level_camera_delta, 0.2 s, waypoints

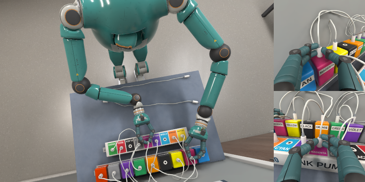R 55 924 -26, 28 1 -96, -95 -10 -28, 5, tips 0 -10 144, 12 12 146, -12 13 147. L 267 864 -95, -36 0 -93, -93 12 35, 6, tips 0 12 145, 12 -10 146, -12 -11 147. Base. Camera 992, 0 97 26, 100 0 0

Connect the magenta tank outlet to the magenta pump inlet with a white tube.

R500501499501500500495t500514493i500489495m500487494 L500501500500500500494t500485493i500510495m500512494 B500500500
